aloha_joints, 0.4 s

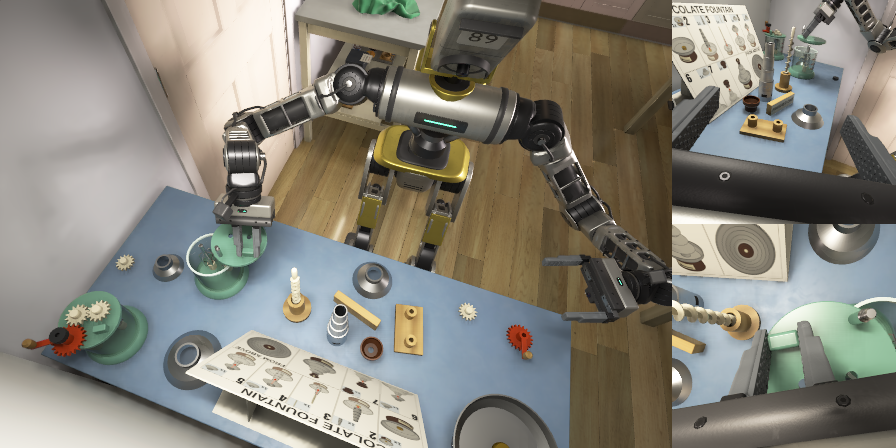R joints 41 57 -14 112 -115 97 17, 482 -333 209, 49 12 -86, 22 -98 -1, 25. L joints 5 43 25 99 -53 90 -66, 393 307 235, 27 -96 -7, -96 -26 -8, 110. Torso joints 382. Base. Camera 791 -79 926, -51 -11 -85, -27 96 4
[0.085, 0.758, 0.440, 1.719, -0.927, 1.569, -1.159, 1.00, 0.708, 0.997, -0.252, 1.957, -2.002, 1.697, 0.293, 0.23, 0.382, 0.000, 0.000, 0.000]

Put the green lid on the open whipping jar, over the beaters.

[0.084, 0.758, 0.440, 1.719, -0.927, 1.570, -1.160, 1.00, 0.696, 1.030, -0.234, 1.873, -1.984, 1.662, 0.201, 0.01, 0.382, 0.000, 0.000, 0.000]
